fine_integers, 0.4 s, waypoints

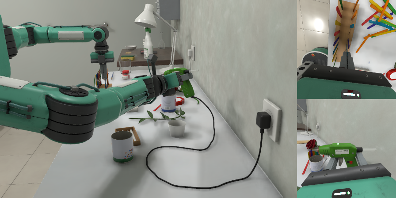R 735 241 181, 68 73 -3, 69 -62 37, 55. L 376 630 110, 0 4 -100, 100 4 0, 1. Base. Camera 636 -801 438, -3 95 -30, 100 2 -4
73461,24136,18149,-16965,-11710,-19458,5527,37600,63017,11032,-21562,-22516,-416,101,0,0,0

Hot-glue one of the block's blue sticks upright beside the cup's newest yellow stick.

73445,24142,18184,-16960,-11709,-19464,5530,38341,62075,23903,-22661,-21641,-216,0,4,-6,-1
